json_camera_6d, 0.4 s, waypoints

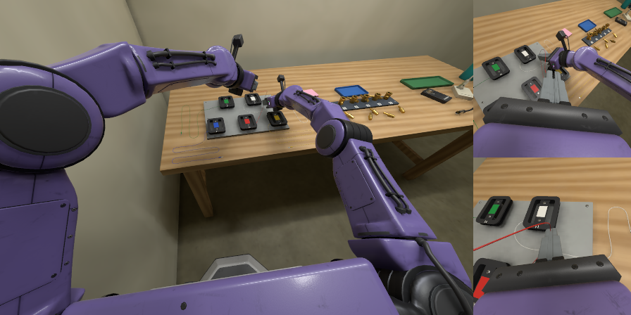R 149 -288 836, -39 -22 89, 89 -36 29, 0. L 58 -257 569, 52 -18 84, 80 45 -40, 3. Camera 537, 0 -61 -79
{"right": {"position": [0.149, -0.288, 0.836], "rotation": [-0.258, -0.905, -0.337, 0.885, -0.361, 0.293], "gripper": 0.000}, "left": {"position": [0.058, -0.257, 0.569], "rotation": [0.306, -0.874, -0.378, 0.800, 0.451, -0.396], "gripper": 0.003}}

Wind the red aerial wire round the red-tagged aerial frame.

{"right": {"position": [0.095, -0.300, 0.839], "rotation": [-0.210, -0.900, -0.381, 0.912, -0.320, 0.255], "gripper": 0.000}, "left": {"position": [0.003, -0.266, 0.570], "rotation": [0.388, -0.865, -0.320, 0.825, 0.480, -0.298], "gripper": 0.000}}
